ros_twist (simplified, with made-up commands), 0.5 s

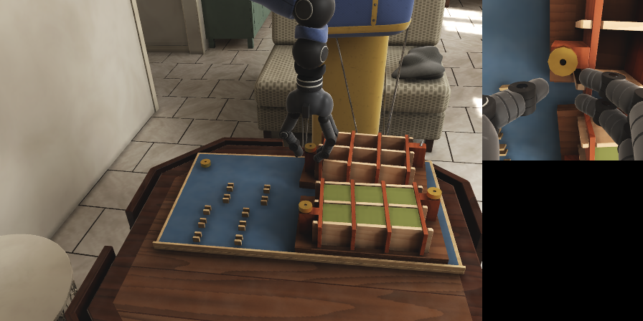R 832 -164 869, 1 0 -100, 16 99 0, 30, tips 0 -27 176, 15 27 179, -15 25 178. Camera 1769 -151 1493, -81 -16 -57, -14 99 -8

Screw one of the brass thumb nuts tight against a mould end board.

twist: {linear: {x: 0.004, y: 0.003, z: 0.000}, angular: {x: -0.01, y: 0.02, z: 1.84}}
gripper: {position: 0.028}
thumb: {thumb_x: 0.000, thumb_y: 0.000, thumb_z: 0.000}
index: {index_x: 0.000, index_y: -0.002, index_z: 0.000}
middle: {middle_x: 0.000, middle_y: 0.000, middle_z: 0.000}
